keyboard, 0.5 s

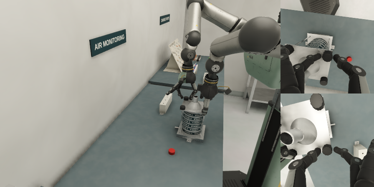R 254 488 978, 3 100 -8, -89 7 46, 31, tips 0 -25 145, 23 102 130, 0 24 147, -23 98 134. L 315 490 838, -2 100 8, -32 7 -94, 30, tips 0 24 145, 23 -100 131, 0 -23 147, -23 -100 131. Base. Camera 681, 0 43 90, 100 1 0

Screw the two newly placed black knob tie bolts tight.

R> e3 x22 thumb 0 8 1 middle 0 -8 0 L> d1 s1 e3 x22 thumb 0 -7 0 middle 0 7 0
